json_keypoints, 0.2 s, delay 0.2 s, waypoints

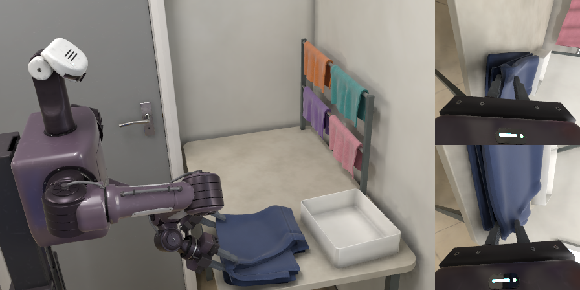R 447 -35 62, 81 -1 -58, 58 -1 81, 30. L 451 174 63, 81 -2 -58, 58 -1 81, 27. Base. Camera 279 -1178 1081, 12 87 -47, 98 -17 -7
{"right": {"points": [349.2, -33.9, 132.3, 432.0, -35.3, 41.9, 461.3, -35.7, 82.6]}, "left": {"points": [353.6, 176.4, 132.7, 464.7, 173.8, 81.7, 437.3, 174.5, 43.6]}, "base": [0.0, 0.0, 0.000]}

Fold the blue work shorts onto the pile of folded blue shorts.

{"right": {"points": [339.1, -33.7, 146.0, 411.5, -35.2, 47.1, 445.0, -35.5, 84.3]}, "left": {"points": [342.4, 176.3, 145.8, 448.6, 173.5, 84.7, 415.0, 174.3, 47.0]}, "base": [-0.1, -0.4, 0.000]}
